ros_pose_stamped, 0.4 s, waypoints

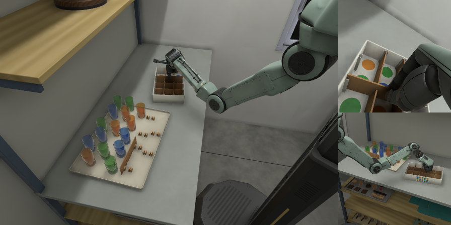R 769 -138 67, 14 0 -99, 52 -85 7, 0, tips 20 44 148, 23 61 150, 8 54 76, -13 52 68. Base. Camera -2 673 817, 50 -52 -69, -72 -70 1
pose: {position: {x: 0.7690, y: -0.1384, z: 0.0674}, orientation: {x: 0.959, y: 0.275, z: 0.067, w: 0.017}}
gripper: {position: 0.0000}
thumb: {thumb_x: 0.0201, thumb_y: 0.0443, thumb_z: 0.1484}
index: {index_x: 0.0230, index_y: 0.0606, index_z: 0.1498}
middle: {middle_x: 0.0080, middle_y: 0.0537, middle_z: 0.0760}
ring: {ring_x: -0.0134, ring_y: 0.0516, ring_z: 0.0676}
base: {forward: 0.0000, left: 0.0000, turn_left: 0.000}

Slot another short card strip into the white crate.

pose: {position: {x: 0.7689, y: -0.1385, z: 0.0488}, orientation: {x: 0.959, y: 0.275, z: 0.065, w: 0.019}}
gripper: {position: 0.0005}
thumb: {thumb_x: 0.0228, thumb_y: 0.0561, thumb_z: 0.1445}
index: {index_x: 0.0231, index_y: 0.0565, index_z: 0.1484}
middle: {middle_x: 0.0079, middle_y: 0.0537, middle_z: 0.0759}
ring: {ring_x: -0.0134, ring_y: 0.0517, ring_z: 0.0676}
base: {forward: -0.0001, left: 0.0000, turn_left: 0.000}
